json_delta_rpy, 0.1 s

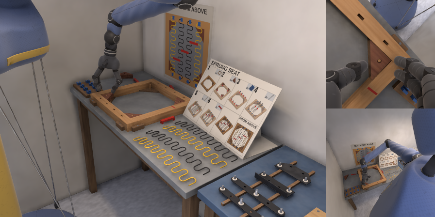R 532 -76 79, -15 10 -98, -32 94 15, 54, tips 0 -38 177, 15 36 178, -15 40 179. Base. Camera -542 -1128 696, 75 49 -45, 55 -84 0

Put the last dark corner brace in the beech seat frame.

{"arm": {"position": {"x": 16.6, "y": 8.4, "z": 4.2}, "rotation": {"roll": -0.3, "pitch": -0.4, "yaw": -3.9}, "grip": 0.36}}
